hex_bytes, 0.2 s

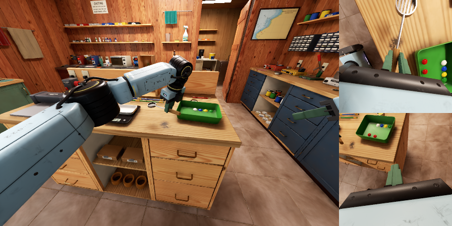R 391 178 288, -18 70 69, 97 1 25, 0. L -5 263 494, -22 95 23, 66 -3 75, 17. Camera 379, 0 50 86, 100 0 0

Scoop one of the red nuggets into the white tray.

800800800800800800FF97AA88676E73F7117F0FFF
